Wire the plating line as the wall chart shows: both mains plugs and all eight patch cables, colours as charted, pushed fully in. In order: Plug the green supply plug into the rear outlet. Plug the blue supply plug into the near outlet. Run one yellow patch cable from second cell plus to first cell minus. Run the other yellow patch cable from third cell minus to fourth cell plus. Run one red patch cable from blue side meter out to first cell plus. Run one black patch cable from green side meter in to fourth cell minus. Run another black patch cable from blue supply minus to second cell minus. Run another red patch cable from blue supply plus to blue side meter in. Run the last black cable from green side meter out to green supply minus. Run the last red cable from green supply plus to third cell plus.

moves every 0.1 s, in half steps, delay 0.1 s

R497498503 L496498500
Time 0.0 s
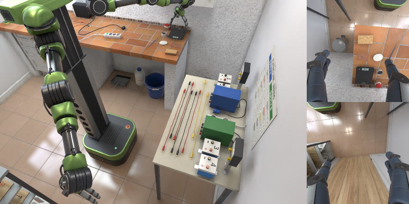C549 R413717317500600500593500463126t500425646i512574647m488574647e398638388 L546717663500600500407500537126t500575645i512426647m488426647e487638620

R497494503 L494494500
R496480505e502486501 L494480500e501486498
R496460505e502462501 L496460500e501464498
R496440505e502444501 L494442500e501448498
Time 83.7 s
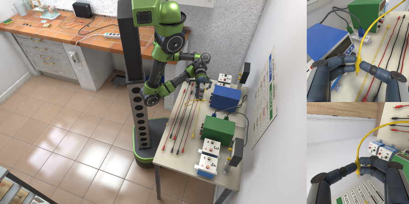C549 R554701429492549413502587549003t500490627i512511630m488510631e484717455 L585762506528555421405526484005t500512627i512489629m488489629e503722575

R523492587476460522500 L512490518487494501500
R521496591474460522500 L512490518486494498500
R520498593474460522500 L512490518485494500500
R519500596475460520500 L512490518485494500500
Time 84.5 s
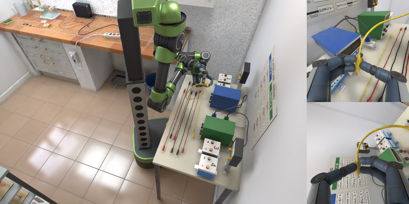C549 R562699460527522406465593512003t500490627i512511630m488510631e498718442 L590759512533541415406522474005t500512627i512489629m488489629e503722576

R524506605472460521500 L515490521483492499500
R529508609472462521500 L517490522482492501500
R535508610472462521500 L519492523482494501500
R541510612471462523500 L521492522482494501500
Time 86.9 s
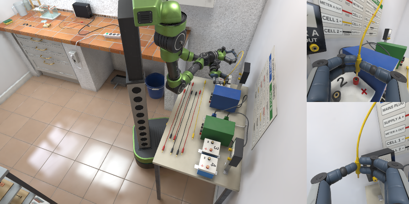C549 R642720543595502468468522408003t500490628i512511630m488510630e525720480 L618753511541501409409501459005t500512627i512489629m488489629e532717574

L500510496
hold
L498504499
hold
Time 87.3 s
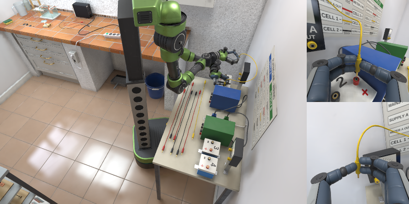C549 R644721543595503470470520407003t500490628i512511630m488510630e526720480 L619755511541501409409500459005t500512627i512489629m488489629e534716574

hold
hold
hold
hold
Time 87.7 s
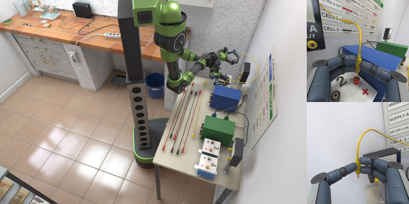C549 R644721543595503470470520407003t500490628i512511630m488510630e526720480 L619755511541501409409500459005t500512627i512489629m488489629e534716574

Lt500488494i500512492m500513492
R496498498
R497498497 L497498497
hold
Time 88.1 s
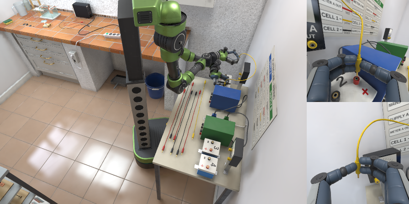C549 R644721543595503470470520407003t500490628i512511630m488510630e526720480 L619755511541501409409500459005t500512627i512490629m488490629e534716574

hold
hold
L498498499
hold
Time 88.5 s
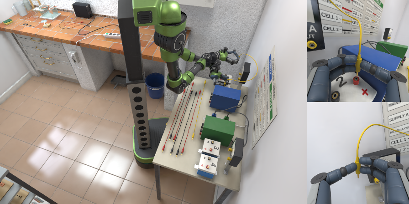C549 R644721543595503470470520407003t500490628i512511630m488510630e526720480 L619755511541501409409500459005t500512628i512490629m488490629e534716574

hold
hold
Lt500487491i500511493m500511493
hold
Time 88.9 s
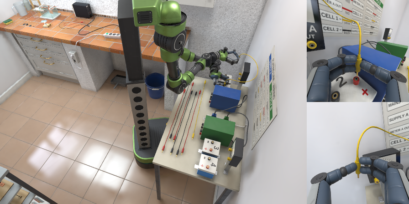C549 R644721543595503470470520407003t500490628i512511630m488510630e526720480 L619755511541501409409500459005t500512628i512490629m488490629e534716574

hold
hold
hold
hold
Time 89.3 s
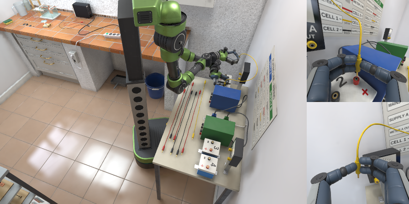C549 R644721543595503470470520407003t500490628i512511630m488510630e526720480 L619755511541501409409500459005t500512627i512490629m488490629e534716574

hold
L498500499
L499502497499498497500
L499506497
L499508497
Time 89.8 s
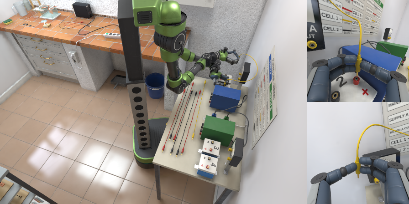C549 R644721543595503470470520407003t500490628i512511630m488510630e526720480 L619755511541501409409501459005t500512627i512490629m488490629e534716574

L499512497
L499512497499500497500
L499514497
L499512497
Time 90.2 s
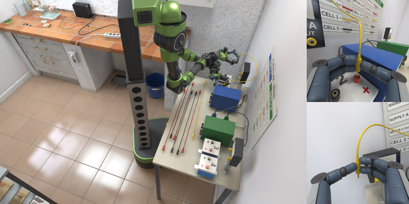C549 R644721543595503470470520407003t500490628i512511630m488510630e526720480 L619757511541500409409501459005t500512627i512490629m488490629e536716574

L498514499
L496516498
L496518498
L499522497i500511494
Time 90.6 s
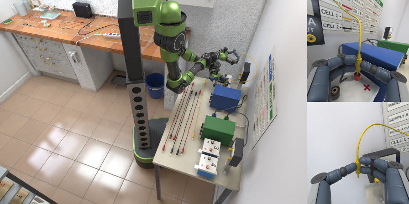C549 R644720543595503470470520407003t500490628i512511630m488510630e526720480 L619759511541499409409502459005t500512627i512490629m488490629e538715573

L499522497
L499522497
L496522498
L496522498
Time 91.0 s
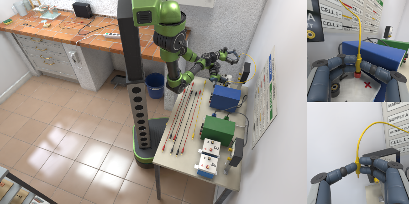C549 R644720543595503470470520407003t500490628i512511630m488510630e526720480 L619761510541499409409502459005t500512627i512489629m488490629e540714573

hold
Lt500486490m500511494
hold
hold
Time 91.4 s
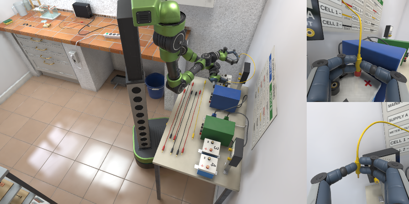C549 R643720543595503470470520407003t500490628i512511630m488510630e526720480 L619762510541499409409502459005t500512627i512489629m488490629e541713573

L496510498
L496506498
L496502498
L496500498t500489493i500509496m500508496
Lt500496498i500503499m500503499
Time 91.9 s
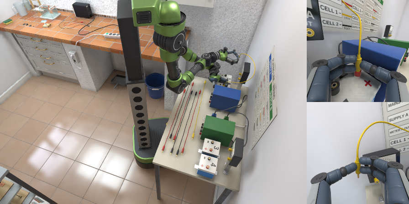C549 R644721543595503470470520407003t500490628i512511630m488510630e526720480 L619762510541499409409502459005t500512627i512489629m488490629e541714573

R496498498 L498500499t500501500i500499500m500499500
Lt500502500i500498500m500498500
Lt500502500i500497500m500497500
hold
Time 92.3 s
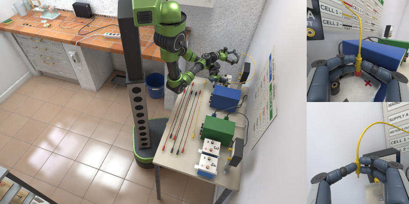C549 R644721543595503470470520407003t500490628i512511630m488510630e526720480 L619762511542500409409502458010t500515628i512488629m488488629e540714573

hold
L494498504
L490498513t500501499
L483494532
L475486550t500499500i500499500m500499500
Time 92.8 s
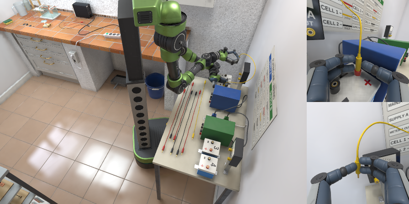C549 R644721543595503470470520407003t500490628i512511630m488510630e526720480 L619762511542499409409502458012t500515628i512486630m488487629e539714574

R493498501 L469476565t500499501m500499500
R483498504503496499500 L469470571501498498500
R458496509505490498500 L487472557501492492500t500501501i500499500m500498500
R427496513508484497500 L509482536504486484500t500502501i500499501m500498501
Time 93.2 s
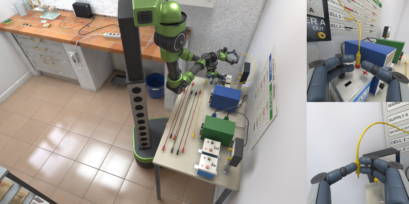C549 R643720543596503471471521407003t500490628i512511630m488510630e525720480 L615759520542500409409502458013t500515628i512485630m488486630e532717577

R398496517509476495500 L531494513505480478500
R378498519510470496500 L547500496506476474500i500499501
R367508514508466497500 L561498488506476474500
R364520511505466498500 L568488487507478477500
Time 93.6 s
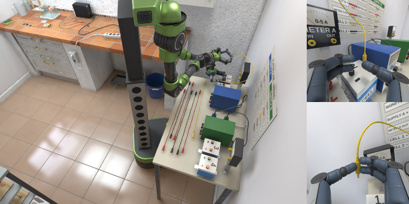C549 R627720547599502484484526405003t500490628i512511630m488510630e515722469 L620757524551497414415513449016t500517629i512484631m488484630e529718577

R374542502501472498500 L572468493509482484500t500501501
R392566495498478499500 L571442501510486491500
R424590486496488498500 L560414512513492501500
R458608481493498497500 L543392522513498510500
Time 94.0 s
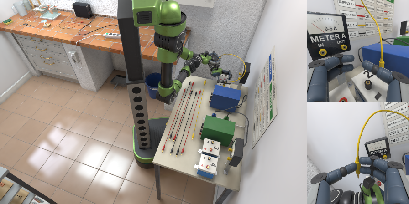C549 R608727547600502499499527404003t500490628i512511630m488510630e507721457 L631752524559496419422523442016t500517630i512484631m488484630e532717577

R501614481490508494500 L511378531515502517500
R537612483485516494500 L482376534512504522500
R573596487483522495500 L446388532510504523500
R597578490479528498500 L418402527506502522500
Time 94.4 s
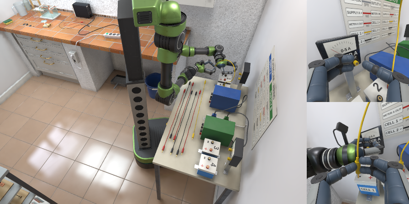C549 R609745544600499495495521402003t500490628i512511630m488510630e510722462 L633734528558508419419520444017t500518630i512484631m488484630e528718578

R610552495478534502500 L393426523499504519500
R611528503477540503500 L377446521493504517500
R596506514480544507500 L370470522487506512500
R574492524481544509500 L368488521483506510500
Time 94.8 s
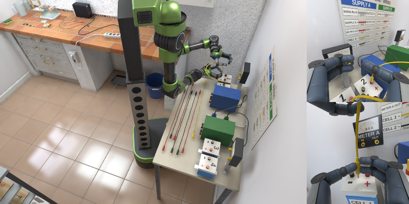C549 R623753543598497480480511403003t500490628i512511630m488510630e518722474 L620723532556514418417512445017t500518630i512484631m488484630e518721578

R548488531484540513500 L381500520482504506500
R524490531486534514500 L402506518483504504500
R509500525491524511500 L432506513
R502508516495514507500 L458504507
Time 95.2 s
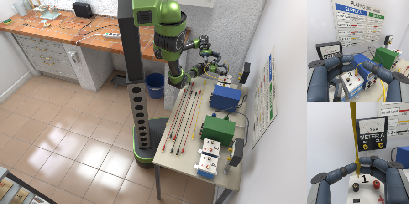C549 R633752547591498459459500409003t500490628i512511630m488510630e530717490 L601722535554510416416504446017t500518630i512484631m488484630e501722576

R500510506 L480502501496502500500
R499508502
R499506497
hold
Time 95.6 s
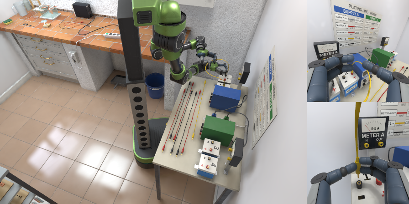C549 R634754549588500453453497412003t500490628i512511630m488510630e533715496 L596722536553507415415502447017t500518630i512484631m488484630e497722575

hold
hold
R496500498
R496502498499500502500
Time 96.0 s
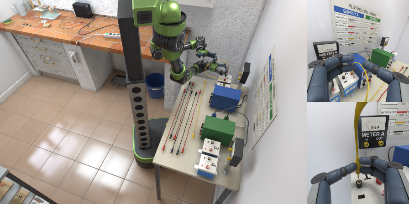C549 R634754549588500453453497412003t500490628i512511630m488510630e533715496 L596722536553507415415501447017t500518630i512484631m488484630e497722575

R496506498
R496510500497500503500
R496512500
R496514500
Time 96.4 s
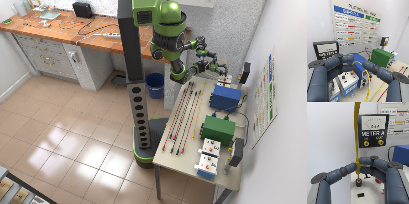C549 R633755549588500453453496412003t500490628i512511630m488510630e533715496 L596722536553507415415501447017t500518630i512484631m488484630e497722575

R496514498
R497514497
R499514497
R499516497
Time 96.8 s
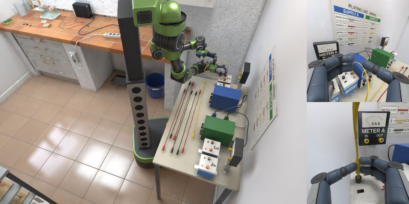C549 R633758549588500453453495412003t500490628i512511630m488510630e534714498 L596722536553507415415501447017t500518630i512484631m488484630e497722575

R499520497
R497524497
R499522497
R497524497
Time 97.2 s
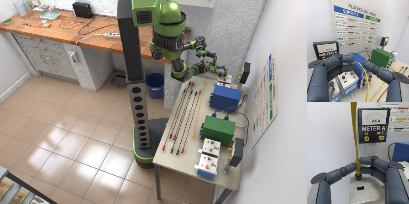C549 R633760550588500453453495412003t500490628i512511630m488510630e535713500 L596722536553507415415501447017t500518630i512484631m488484630e497722575

R498524495
R500520496
R500518496t500514489i500486492m500487492
hold
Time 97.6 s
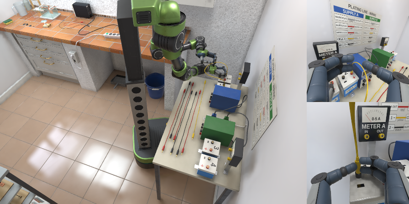C549 R633761550588500453453495412003t500490628i512511630m488511631e536712501 L596722536553507415415501447017t500518630i512484631m488484630e497722575

hold
hold
hold
R498514495
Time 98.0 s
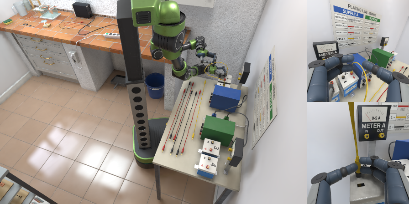C549 R633762550588500453453496412002t500491626i512511631m488511631e536712502 L596722536553507415415502447017t500518630i512484631m488484630e497722575

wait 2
R498516495
hold
R498518495
hold
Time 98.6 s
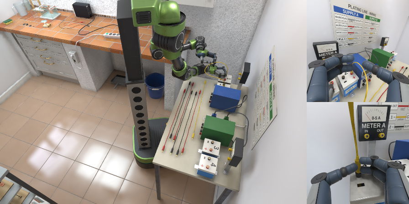C549 R633762550588500453453496412002t500491626i512511631m488511631e536712502 L596722536553507415415502447017t500518630i512484631m488484630e497722575

hold
hold
R498514495
R498508495
R498504495
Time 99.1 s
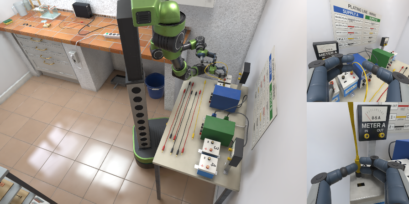C549 R633762550588500453453496412002t500491626i512511631m488511631e536712501 L596722536553507415415502447017t500518630i512484631m488484630e497722575

R500500496t500510494i500489494m500490494
R500498496t500503498i500496498m500496498
Rt500499500i500501500m500501500
Rt500498500i500502500m500502500
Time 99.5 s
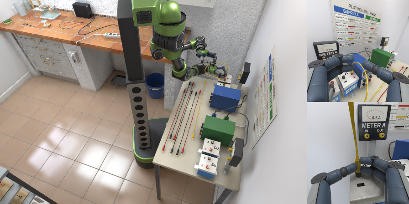C549 R633762550588501453453495412003t500491626i512512631m488511631e536713500 L596722536553507415415501447017t500518630i512484631m488484630e497722575

R500500496t500497500i500503500m500503500
Rt500496500i500504500m500504500
hold
Rt500497500
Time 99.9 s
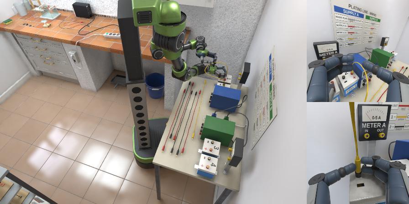C549 R633762549588501453453495412011t500487626i512516631m488515631e535713500 L596722536553507415415501447017t500518630i512484631m488484630e497722575

R496498498t500499501m500502500
R490498503t500498502
R482498508
R463492515t500498502
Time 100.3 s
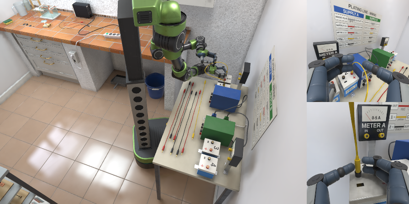C549 R633762550588500453453495412014t500485627i512517631m488517631e535713500 L596722536553507415415501447017t500518630i512484631m488484630e497722575

R447484524
R432474533502500501500t500498501 L500498500501498498500
R426464537506500500500t500500501i500499500m500499500 L500494504503498499500t500499500
R438462531517498501500 L503488514505494498500
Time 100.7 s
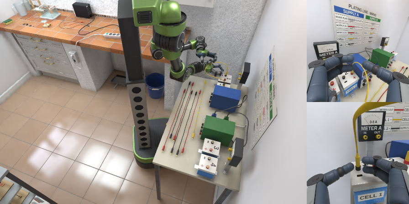C549 R623759555588501453453496412016t500483629i512517631m488517631e530714499 L596722537553507416415502447017t500518630i512484631m488484630e497722575

R453466520527496502500 L508482523508492497500
R473472508538494503500 L512476533512488496500
R485476500544494503500 L516472539513486495500
R491478496549494503500 L517472544515484495500
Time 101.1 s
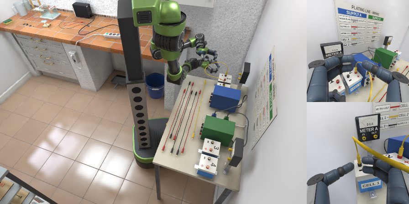C549 R618754557589509456455508411015t500484630i512516631m488516631e526716495 L598720541557510418418505443016t500517630i512484631m488484630e497722575

R493476495550494503500 L516472545515484495500
R494474493550496503500 L513472547515482495500
R492474492550496503500 L513474547515482495500
R493474491550498503500 L511476548515482495500
